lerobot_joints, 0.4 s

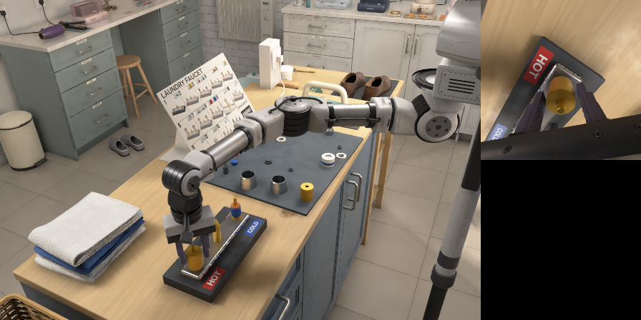R joints -25 94 -93 57 -85 90 -57, 632 535 90, 0 -1 -100, 65 76 -1, 47. Torso joints 676. Base. Camera 106 1108 838, 46 -70 -54, -85 -52 -5
{"j1.pos": -25.4, "j2.pos": 93.6, "j3.pos": -93.5, "j4.pos": 57.0, "j5.pos": -85.1, "j6.pos": 89.8, "j7.pos": -57.3, "grip.pos": 43, "t1.pos": 675.9, "forward.pos": 0.0, "left.pos": 0.0, "turn_left.pos": 0.0}

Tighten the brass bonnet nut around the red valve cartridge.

{"j1.pos": -25.1, "j2.pos": 93.2, "j3.pos": -92.7, "j4.pos": 57.5, "j5.pos": -85.9, "j6.pos": 90.0, "j7.pos": -106.5, "grip.pos": 43, "t1.pos": 675.9, "forward.pos": -0.1, "left.pos": 0.0, "turn_left.pos": 0.0}
